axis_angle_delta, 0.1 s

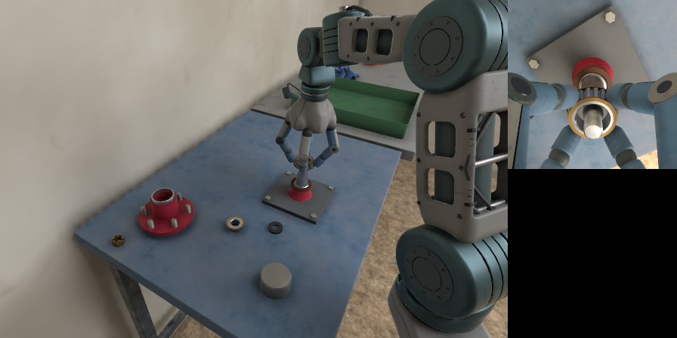R 506 -313 126, 0 0 -100, -91 -42 0, 41, tips 0 -30 157, 31 0 157, 0 30 157, -29 0 157. Base. Camera 212 233 534, 52 -62 -59, -76 -65 2

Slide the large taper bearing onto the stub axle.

position: 0.0 0.0 -2.2; rotation: -0.37 -0.93 0.00 0.2; gripper: 2.6; thumb: 0.0 0.8 -0.3; index: -1.1 0.2 -0.4; middle: 0.1 -1.1 -0.4; ring: 1.2 0.1 -0.5
